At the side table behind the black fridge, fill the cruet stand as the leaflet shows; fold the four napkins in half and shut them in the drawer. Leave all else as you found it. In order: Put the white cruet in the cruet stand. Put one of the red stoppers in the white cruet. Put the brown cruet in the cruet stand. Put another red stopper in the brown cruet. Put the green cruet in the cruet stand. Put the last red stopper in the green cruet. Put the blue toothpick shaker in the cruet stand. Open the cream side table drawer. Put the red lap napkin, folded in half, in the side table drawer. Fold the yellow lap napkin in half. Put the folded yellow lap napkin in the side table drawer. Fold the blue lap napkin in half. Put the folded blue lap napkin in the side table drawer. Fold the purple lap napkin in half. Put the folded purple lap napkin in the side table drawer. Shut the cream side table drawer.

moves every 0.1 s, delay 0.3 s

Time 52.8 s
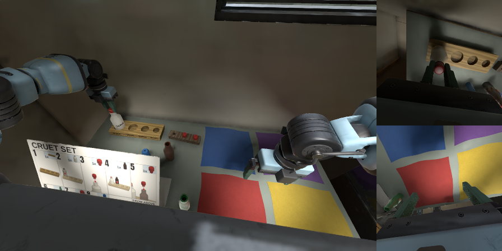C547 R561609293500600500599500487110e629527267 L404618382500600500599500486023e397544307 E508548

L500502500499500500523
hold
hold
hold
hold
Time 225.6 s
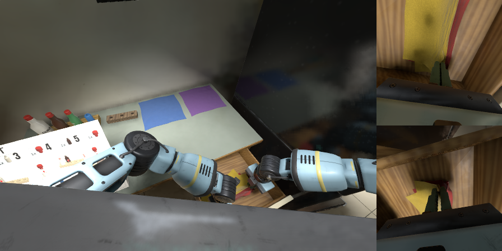C549 R578680304500600500540500408009e625571273 L533680286500600500540500408002e467588298 E505550

L500502498
R501501500
hold
R500500500
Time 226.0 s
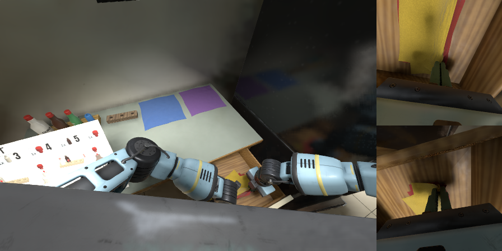C549 R579682302500600500540500408009e625572272 L534682284500600500540500408002e467590296 E505550

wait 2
R499498502 L499498502
R498495505 L498495505
R497490509 L496491509
R495486511500499500500 L495487511
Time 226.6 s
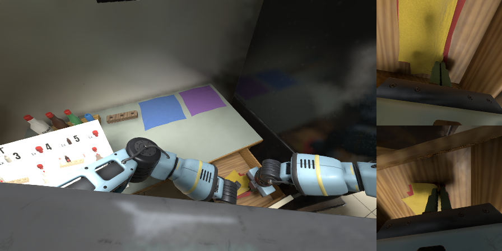C549 R579682302500600500540500408009e625572272 L534682284500600500540500408002e467590296 E505550

R494483514 L494483514499499500500
R493481516 L493481516
R492479518 L492480518
R492479517 L492480517
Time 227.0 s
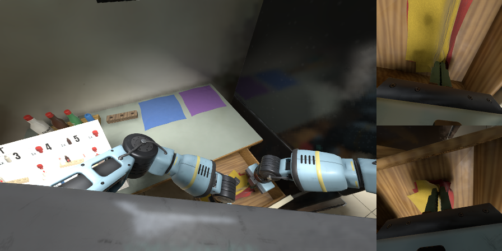C549 R577677306500600500540500409009e624569274 L532677288500600500540500408002e464586300 E505550

R493479516 L493478516
R493478515 L493478516e491482511
R493477514 L493477514
R493475513 L493476512
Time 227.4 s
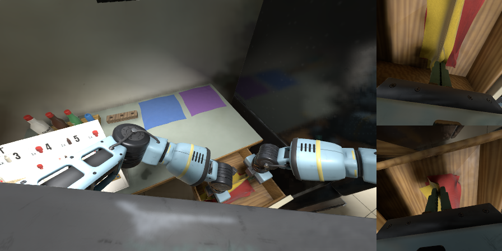C549 R574668313500600500540500409009e623565277 L529668296500600500541500409002e458580305 E505550

R494475511 L494476511
R494475511e498485506 L494475511
R495475511 L494475511
R494475510 L494475511
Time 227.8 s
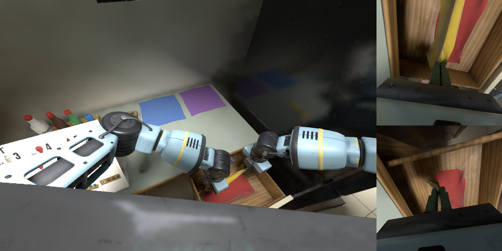C549 R571657319500600500541500409009e622560279 L526658302500600499541499409002e454573309 E505550

R494475508 L494474508
R494473506 L493474506
R493473503 L493473503500501501500e492481506
R493473501 L493473501e493481505
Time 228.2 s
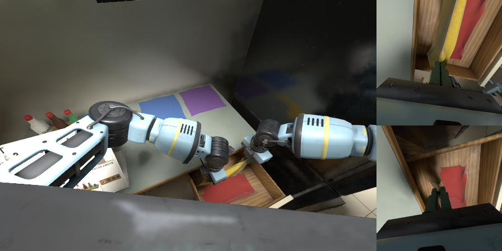C549 R568647324500600500541500409009e622554281 L523647306500600499541499409002e449567312 E505550

R494473501 L493473500e491483504
R493473500 L493474501e490484503
R490475501 L490475502e488485503
R486477503 L487477503500500500500e485486503
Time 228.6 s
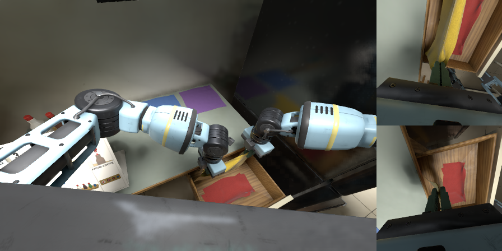C549 R565634325500600500541500409009e622549281 L520635307500600499540500408002e446559314 E505550

R481484506 L481484506e480489502
R477490510 L477490510
R475495512 L475495511
R476499513 L476499512
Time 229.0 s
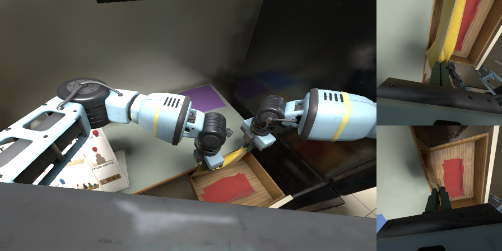C549 R560624326500600500540500409009e619544284 L515624309500600500540500409002e439553315 E505550

R478501516 L478501516
R481503519 L481504519
R484506521 L484507522
R488509523 L487509523
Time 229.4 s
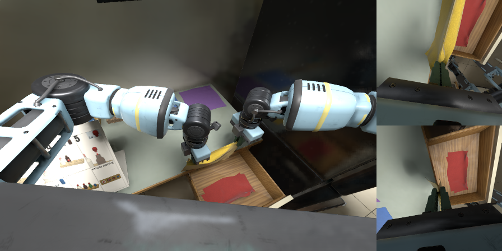C549 R550622331500600500540500409009e610545291 L505622314500600499540499409002e428552315 E505550

R490511524 L489510524
R490511524 L490512523e495502499
R490513523 L491513523
R490514522 L491514523501500500500
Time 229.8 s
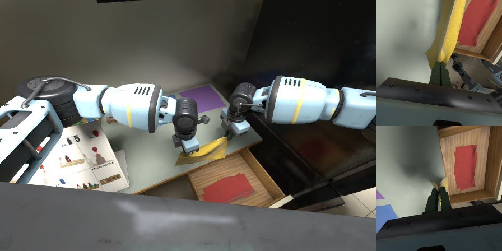C549 R543625341500600499540499409009e601548296 L498625323500600499540499409002e423553314 E505550

R491515522 L491516521
R491516521 L491517521
R491517520 L491518520
R492519520 L492518519
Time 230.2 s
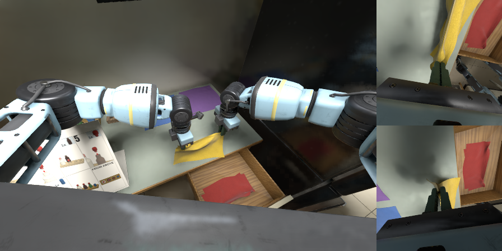C549 R538631351500600499541500409009e591553300 L493631333499600500540500409002e422556314 E505550

R493519519 L493519518
R493519518 L493519518
R494518515 L494517515
R495515512 L495515512
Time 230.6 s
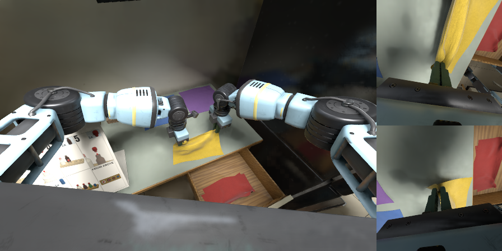C549 R535639360500600499540500409009e579560302 L490639342499600499540500408002e423561313 E505550

R496510509 L496511509
R497507506 L497507506
L499503503
hold
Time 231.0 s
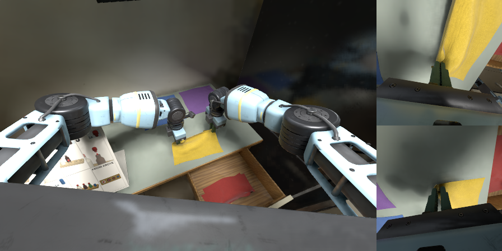C549 R532646366500600500541500409009e567566302 L487647348499600500540500408002e425564312 E505550

R501500500
hold
hold
R500500500500500500532 L500500500500500499538
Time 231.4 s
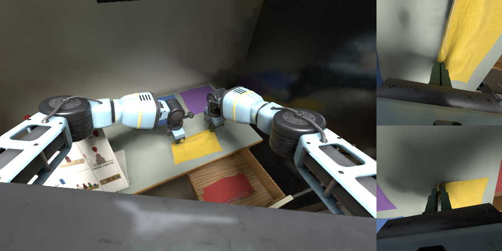C549 R531648367500600500541500409009e565566302 L486648349499600500540500408002e425565312 E505550

hold
hold
hold
hold
hold
